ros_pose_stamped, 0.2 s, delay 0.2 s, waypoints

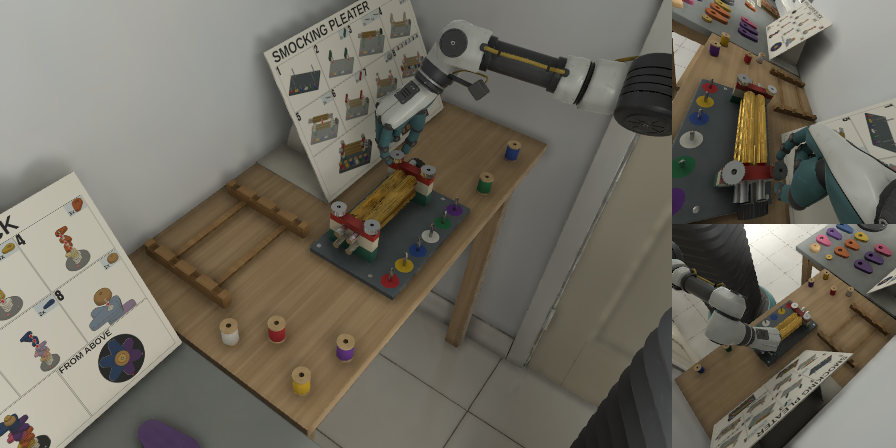R 508 -479 96, 0 0 -100, 87 50 0, 17, tips 7 24 124, 23 67 125, 7 45 69, -10 42 62, -22 40 55. Base. Camera 536 402 789, 6 -70 -71, -99 -12 3
pose: {position: {x: 0.5079, y: -0.4786, z: 0.0957}, orientation: {x: -0.500, y: -0.866, z: 0.000, w: 0.002}}
gripper: {position: 0.0167}
thumb: {thumb_x: 0.0072, thumb_y: 0.0242, thumb_z: 0.1239}
index: {index_x: 0.0230, index_y: 0.0667, index_z: 0.1250}
middle: {middle_x: 0.0068, middle_y: 0.0451, middle_z: 0.0693}
ring: {ring_x: -0.0098, ring_y: 0.0421, ring_z: 0.0616}
little: {little_x: -0.0216, little_y: 0.0404, little_z: 0.0555}
base: {forward: 0.0000, left: 0.0000, turn_left: 0.000}

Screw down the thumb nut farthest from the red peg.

pose: {position: {x: 0.5082, y: -0.4786, z: 0.0957}, orientation: {x: -0.500, y: -0.866, z: 0.000, w: 0.002}}
gripper: {position: 0.0000}
thumb: {thumb_x: 0.0084, thumb_y: 0.0432, thumb_z: 0.1230}
index: {index_x: 0.0241, index_y: 0.0483, index_z: 0.1222}
middle: {middle_x: 0.0068, middle_y: 0.0451, middle_z: 0.0685}
ring: {ring_x: -0.0099, ring_y: 0.0421, ring_z: 0.0608}
little: {little_x: -0.0209, little_y: 0.0405, little_z: 0.0547}
base: {forward: 0.0007, left: -0.0003, turn_left: 0.000}
